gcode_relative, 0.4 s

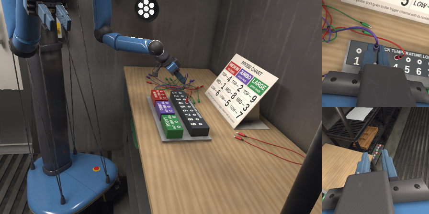R 523 -353 477, 89 -28 -37, -30 -95 0, 27. L 512 359 151, 48 51 -71, 73 -69 0, 10. Base. Camera 1058 -730 581, -46 77 -44, 83 56 10

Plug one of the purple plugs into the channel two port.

T2 G91 G1 X1.3 Y-1.0 Z-27.0 A0.7 B-0.3 C-1.2 S0.0
